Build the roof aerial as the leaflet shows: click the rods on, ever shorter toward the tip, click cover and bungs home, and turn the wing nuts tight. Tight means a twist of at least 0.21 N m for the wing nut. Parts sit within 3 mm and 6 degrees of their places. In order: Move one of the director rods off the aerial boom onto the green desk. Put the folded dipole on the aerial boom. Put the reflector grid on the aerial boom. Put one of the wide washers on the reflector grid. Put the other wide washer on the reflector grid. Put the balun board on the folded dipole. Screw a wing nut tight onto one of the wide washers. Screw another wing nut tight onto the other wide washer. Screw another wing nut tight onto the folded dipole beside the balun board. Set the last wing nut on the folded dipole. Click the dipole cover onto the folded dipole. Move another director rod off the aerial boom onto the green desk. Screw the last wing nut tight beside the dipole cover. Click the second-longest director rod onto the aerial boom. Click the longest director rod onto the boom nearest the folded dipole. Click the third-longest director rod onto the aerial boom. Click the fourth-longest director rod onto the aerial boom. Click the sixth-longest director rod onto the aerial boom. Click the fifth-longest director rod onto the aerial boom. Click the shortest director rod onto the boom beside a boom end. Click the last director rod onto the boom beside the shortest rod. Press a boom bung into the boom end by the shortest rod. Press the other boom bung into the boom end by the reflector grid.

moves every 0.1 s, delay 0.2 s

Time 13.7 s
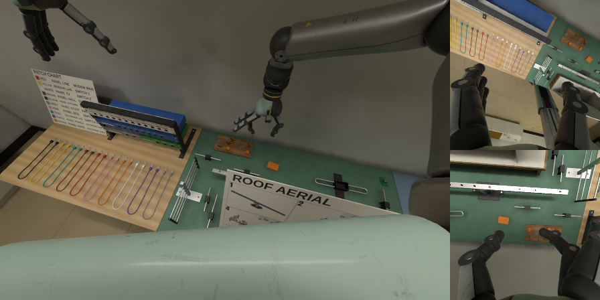C559 R535633349493597477401496514059t500456645i523602629m500532646r477603629e588526317 L409558357500600500600500506126t500576645i523426647m500426647r477426647e405488281

R497548496495506503500t500507500m500499500
R498548496495506503500t500509499i500498502m500485497r500498501e492543506
R498549495495505502500t500501500i500501500m500499500r500500499e488543505
R498548495497504502500t500502500r500501499e487538503
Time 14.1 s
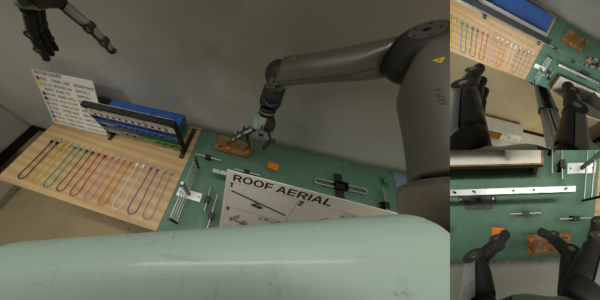C559 R533655347487594470403495524047t500465645i523602629m500529646r477603629e585542321 L409558357500600500600500506126t500576645i523426647m500426647r477426647e405488281

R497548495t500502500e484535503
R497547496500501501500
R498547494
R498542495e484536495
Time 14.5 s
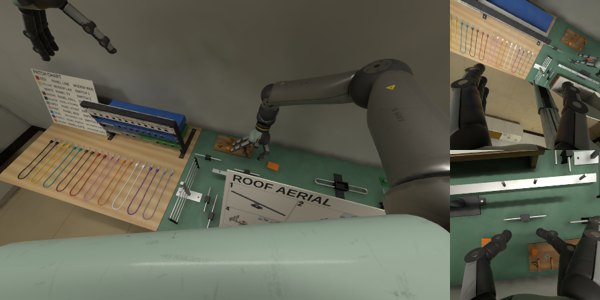C559 R532676346484593466404494529042t500468645i523602630m500528646r477603628e580559323 L409558357500600500600500506126t500576645i523426647m500426647r477426647e405488281

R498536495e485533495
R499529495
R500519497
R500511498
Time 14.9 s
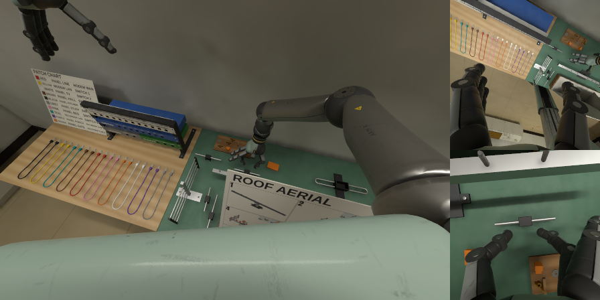C559 R531694344483592465405494529041t500469645i523601630m500528646r477603629e574574321 L409558357500600500600500506126t500576645i523426647m500426647r477426647e405488281

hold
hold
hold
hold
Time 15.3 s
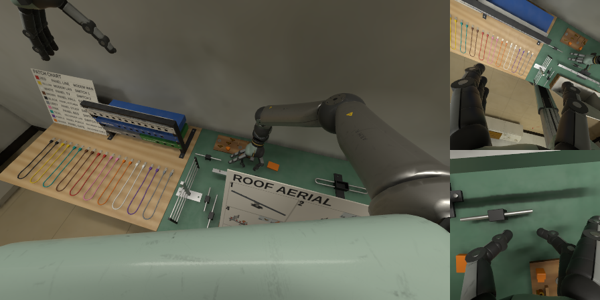C559 R531698344483592466405493529041t500469645i523601630m500528646r477603629e571578320 L409558357500600500600500506126t500576645i523426647m500426647r477426647e405488281

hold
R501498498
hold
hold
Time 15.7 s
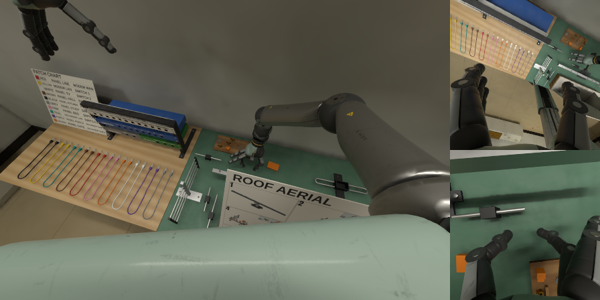C559 R531698344483592466405493529041t500469645i523601630m500528646r477603629e571578320 L409558357500600500600500506126t500576645i523426647m500426647r477426647e405488281

hold
R507497496
R514495492
R523492487
R529491483500499500500
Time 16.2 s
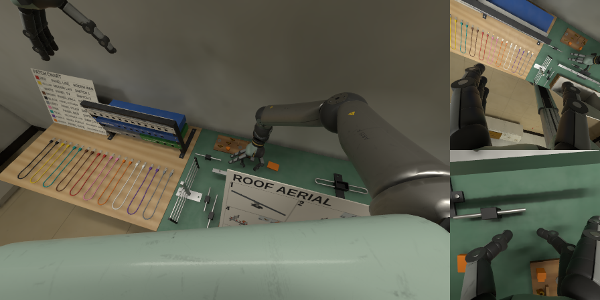C559 R532697343483593466405493529041t500469645i523601630m500528646r477603629e573577320 L409558357500600499600500506126t500576645i523426647m500426647r477426647e405488281

R528493483
R523498484
R512505488
R503510491
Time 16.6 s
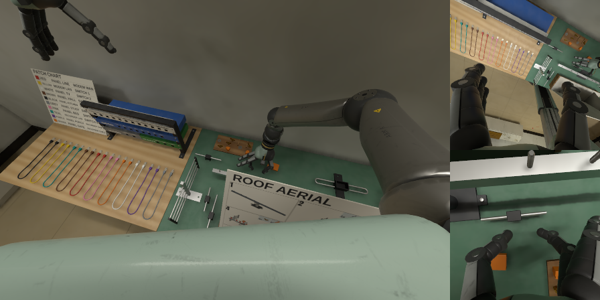C559 R543694337484593466404493528041t500469645i523601630m500528646r477603629e586574318 L409558357500600500600500506126t500576645i523426647m500426647r477426647e405488281

R499508495
hold
hold
hold
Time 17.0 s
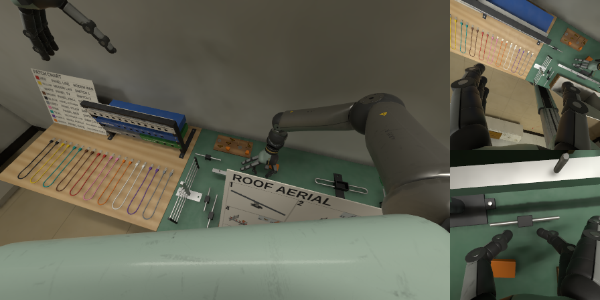C559 R546698334484593466404493528041t500469645i523601630m500528646r477603629e588575317 L409558357500600499600500506126t500576645i523426647m500426647r477426647e405488281

R499504497
R498509495t500501500m500499500
R497513494i500501499m500498500r500499501
R497514494501499500500t500504499i500499500m500493498r500496503
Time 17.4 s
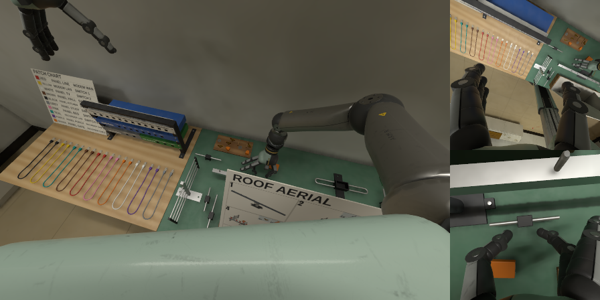C559 R545698334484593466404494528041t500469645i523601630m500528646r477603629e588576317 L409558357500600500600500506126t500576645i523426647m500426647r477426647e405488281

R498513494t500502500i500501498m500498500r500500501
R498511494t500505500m500496500
R499506496t500507501m500497501
R500502497t500509501
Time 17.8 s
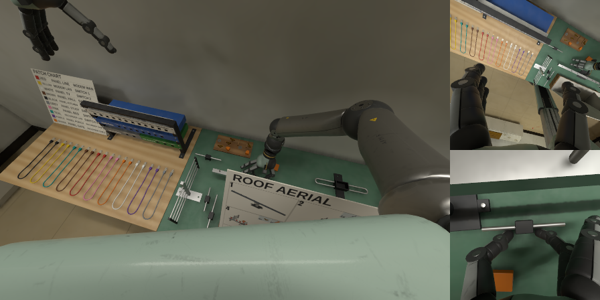C559 R544704332484593466404494527035t500471644i523598633m500524645r477600631e586580316 L409558357500600499600500506126t500576645i523426647m500426647r477426647e405488281

Rt500504500m500496500
Rt500501500m500499500
Rt500502499i500504497m500494498r500499501
Rt500506498i500501499m500489497r500496504
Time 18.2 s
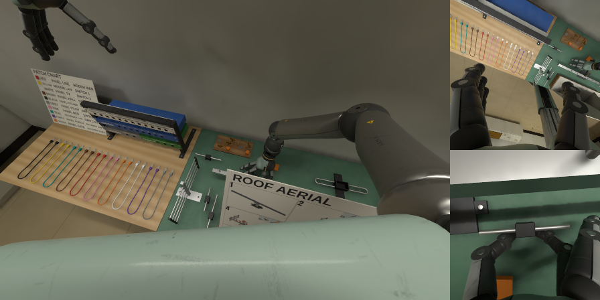C559 R544706331484593466404493527028t500477645i523598633m500522647r477602629e585582316 L409558357500600500600500506126t500576645i523426647m500426647r477426647e405488281

R500499499t500507497i500497503m500488496r500494505
R500493499t500508498i500493505r500494505
R502487500i500494505m500489497r500494505
R509485502500497500500i500493505r500494505
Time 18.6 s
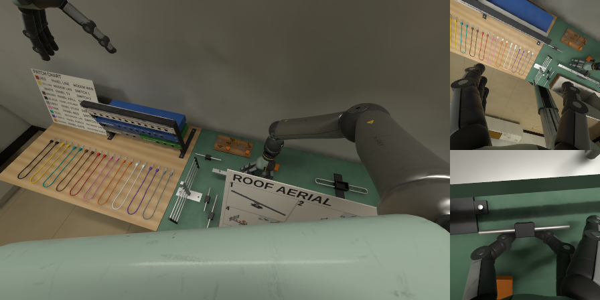C559 R544706331484593466404493527026t500478645i523598633m500521646r477598633e585582316 L409558357500600499600500506126t500576645i523426647m500426647r477426647e405488281

R517488505500493500500i500493504r500493505
R522491507500486500500e494495504
R524493509500478500500i500494503e488501504
R526495509500471500500i500493504r500496502e484505505
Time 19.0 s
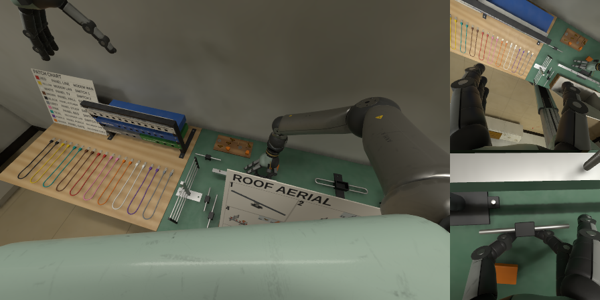C559 R549701333486593465402493520025t500478645i523589640m500521646r477591639e588578316 L409558357500600500600500506126t500576645i523426647m500426647r477426647e405488281

R527497509500467499500i500493504r500495503e482507504
R528496510500464499500i500493503r500495503e482504504
R529496509500463499500r500495502e485502504
R530497509500463500500e491501502
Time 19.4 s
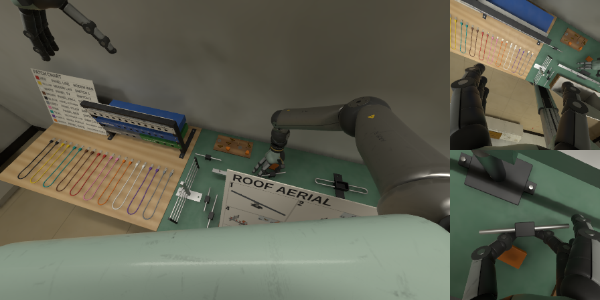C559 R561699337503593463403493476025t500478645i523581644m500521646r477586642e584578317 L409558357500600499600500506126t500576645i523426647m500426647r477426647e405488281

R531497509500463500500e496499502
R530497509500464499500r500496502e500497500
R529497508501465499500e507497499
R528498507500469500500e511499497
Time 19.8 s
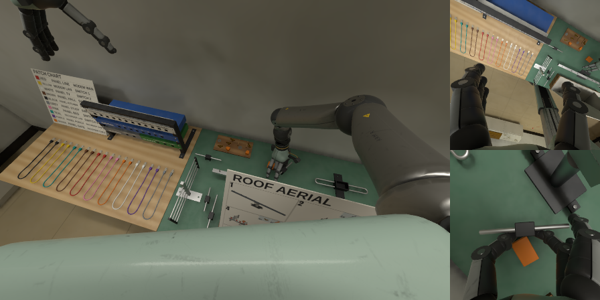C559 R574698341522593469430493429025t500478645i523578645m500521646r477581643e581578318 L409558357500600500600500506126t500576645i523426647m500426647r477426647e405488281

R526500507500475500500e513503495
R524503507500483500500e511507493
R520506505501491500500e507511494
R513510503501496499500e500514494
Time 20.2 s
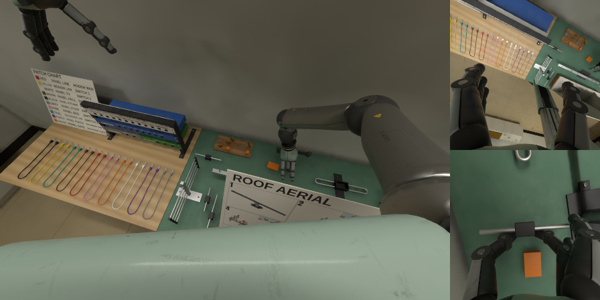C559 R586698346533593481465493407025t500478645i523578645m500521646r477578645e587577317 L409558357500600499600500506126t500576645i523426647m500426647r477426647e405488281

R504512500
R500508499500500500500
hold
hold
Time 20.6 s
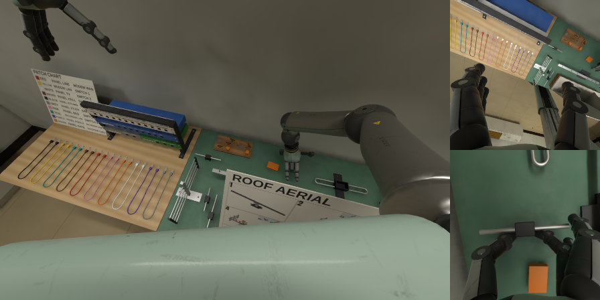C559 R590703347534592483470493405025t500478645i523578645m500521646r477578645e588582314 L409558357500600500600500506126t500576645i523426647m500426647r477426647e404488281

hold
R500499499
R499501499501500500500
R497503500
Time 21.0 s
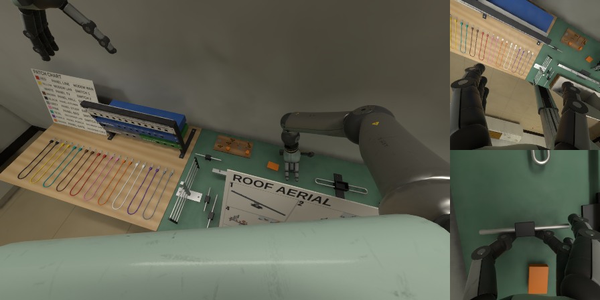C559 R590703347534593483470493405025t500478645i523578645m500521646r477578645e588582314 L409558357500600500600500506126t500576645i523426647m500426647r477426647e405488281

R498504499501499501500
R499504499
R500504498
R500503499
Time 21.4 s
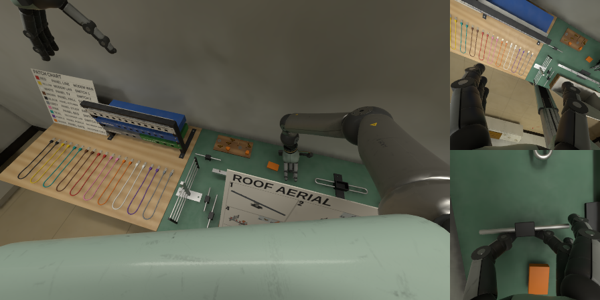C559 R590705347533593484471494404025t500478645i523578645m500521646r477578645e587583314 L409558357500600499600500506126t500576645i523426647m500426647r477426647e405488281

R500503499
R500503499
hold
R500498499
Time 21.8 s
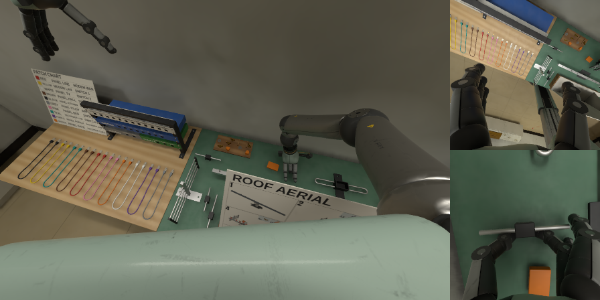C559 R590707347533593484471494404025t500478645i523578645m500521646r477578645e586584314 L409558357500600500600500506126t500576645i523426647m500426647r477426647e405488281

hold
hold
hold
hold
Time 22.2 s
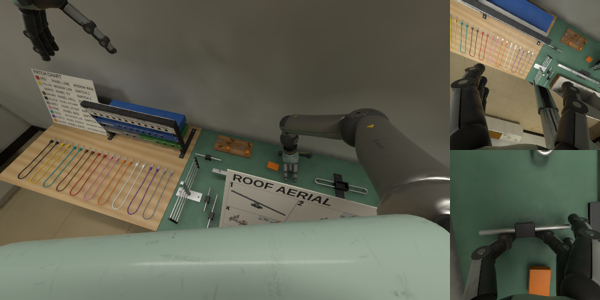C559 R590706347533593484471494404025t500478645i523578645m500521646r477578645e586584314 L409558357500600500600500506126t500576645i523426647m500426647r477426647e405488281

hold
Rt500504499m500493498
Rt500501500m500499500
Rt500499500m500501500
R499498498
Rt500499500m500501500
R500498499t500499500
R499493500t500495500i500502499m500504500r500502499
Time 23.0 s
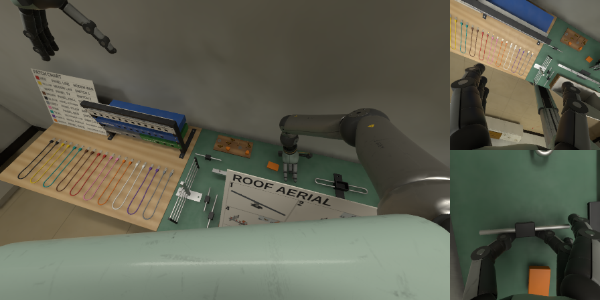C559 R589706347533593484471494404029t500476645i523578645m500523647r477578645e587584314 L409558357500600499600500506126t500576645i523426647m500426647r477426647e405488281

R496486501500501499500t500494500i500511494m500505500r500512494
R494480501i500517491r500516491
R495478501m500502500r500515491
R501485499i500514491r500511492
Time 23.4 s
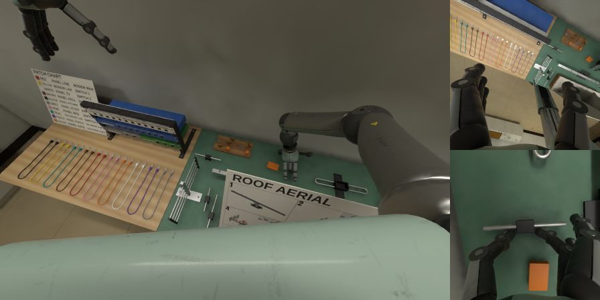C559 R588702348534593484470495405036t500472645i523583642m500526647r477584643e587582314 L409558357500600499600500506126t500576645i523426647m500426647r477426647e405488281

R506493496499500500500i500509493r500510492
R507494495i500507494
R504491497r500505495
R501493498
